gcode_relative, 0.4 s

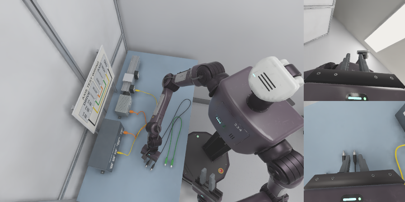R 494 -107 899, 43 26 -87, 52 -85 0, 24. L 325 119 1396, -21 -52 83, -31 84 45, 24. Base. Camera 510 94 2149, -18 -41 -90, -88 47 -4

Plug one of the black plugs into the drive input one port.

T1 G91 G1 X-0.2 Y-0.8 Z-28.5 A0.4 B-0.3 C-0.5 S24.3
